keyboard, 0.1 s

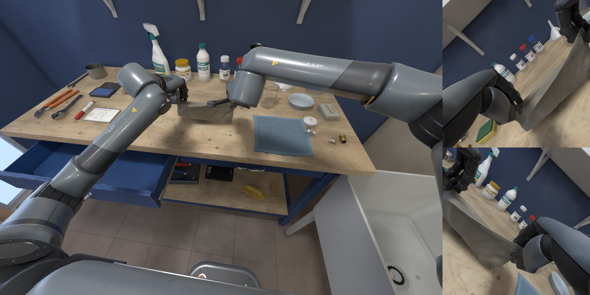R 42 354 514, 4 94 33, -9 -33 94, 0, tips 17 43 121, 24 57 124, 6 57 123, -13 54 121. L -152 353 544, 5 94 33, -34 33 -88, 0, tips 17 -43 122, 24 -56 124, 6 -55 123, -13 -51 121. Camera 627, 0 76 65, 100 0 0

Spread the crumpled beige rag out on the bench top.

R> a2 f15 s16 k1 L> a2 f16 s15 k1
